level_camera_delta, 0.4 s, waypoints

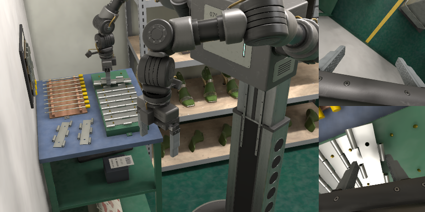R -272 1032 1869, 0 100 0, -14 0 99, 59. L -17 690 910, 0 100 0, 66 0 -75, 110. Base. Camera 1105, -1 54 84, 100 2 0

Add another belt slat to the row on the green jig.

R504506509500487500488 L500501499 B500500500
